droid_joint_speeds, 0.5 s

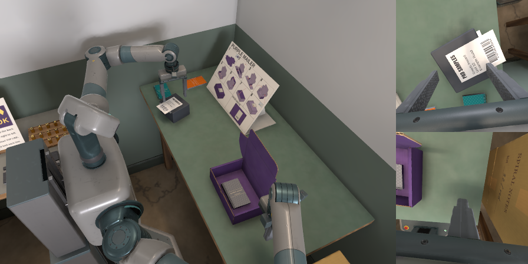R joints 105 61 -95 121 -80 93 -117, 498 -324 145, 0 0 -100, -6 -100 0, 0. L joints 92 80 -85 111 93 -96 -63, 482 512 107, 0 -1 -100, -100 7 0, 101. Torso joints 608. Base. Camera 118 -611 1118, 27 62 -74, 91 -41 -1

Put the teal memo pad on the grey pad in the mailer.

[0.00, 0.00, 0.00, 0.00, 0.00, 0.00, 0.00, 1.00, -0.08, 0.14, 0.06, -0.54, -0.07, 0.01, -0.68, 0.18, 0.000, 0.000, 0.000, 0.000]
